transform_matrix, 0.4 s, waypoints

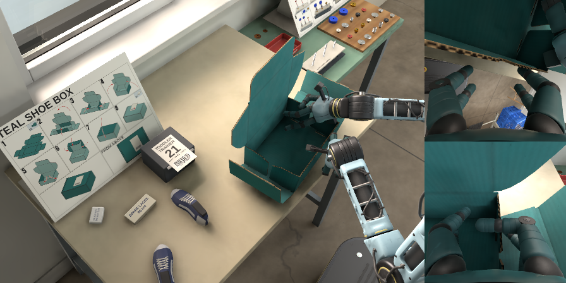R 529 -121 841, 83 1 -56, 1 -100 0, 17, tips 18 -49 131, 19 -15 94, -19 18 131, -19 -75 127. L 350 -33 831, 21 -53 -82, 29 -77 57, 72, tips 18 44 131, 19 -44 131, -19 -44 131, -19 44 131. Base. Camera 197 792 1866, 36 -50 -79, -80 -60 1
right matrix: 0.559 0.015 0.829 0.529 0.006 -1.000 0.014 -0.121 0.829 -0.003 -0.559 0.841; gripper: 0.017; thumb: 0.018 -0.049 0.131; index: 0.019 -0.015 0.094; middle: -0.019 0.018 0.131; ring: -0.019 -0.075 0.127
left matrix: 0.934 0.291 0.205 0.350 0.356 -0.768 -0.533 -0.033 0.003 0.571 -0.821 0.831; gripper: 0.072; thumb: 0.018 0.044 0.131; index: 0.019 -0.044 0.131; middle: -0.019 -0.044 0.131; ring: -0.019 0.044 0.131
base: 0.000 0.000 0.000

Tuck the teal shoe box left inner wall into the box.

right matrix: 0.411 0.014 0.911 0.535 0.007 -1.000 0.012 -0.121 0.911 0.001 -0.411 0.841; gripper: 0.008; index: 0.019 -0.025 0.094; ring: -0.019 -0.076 0.127
left matrix: 0.934 0.292 0.204 0.351 0.356 -0.769 -0.530 -0.033 0.002 0.568 -0.823 0.830; gripper: 0.074; thumb: 0.018 0.046 0.131; index: 0.019 -0.045 0.131
